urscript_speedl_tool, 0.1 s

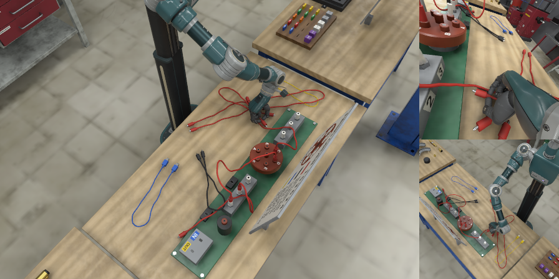R 170 1383 953, 18 95 -25, -89 5 -45, 0, tips 17 35 107, 19 56 108, 6 44 74, -10 40 66, -22 39 59. Base. Camera 2181, -4 85 53, 100 5 0

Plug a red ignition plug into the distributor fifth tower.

speedl(in_tool([0.000, 0.000, 0.000, 0.00, 0.00, 0.00]), a=5)
rq_move(254)
set_thumb([-0.001, 0.078, -0.039])
set_index([0.010, -0.064, -0.038])
set_middle([0.003, -0.005, -0.026])
set_ring([0.000, 0.000, -0.020])
set_little([0.000, 0.000, -0.020])
set_base([0.000, 0.000, 0.00])
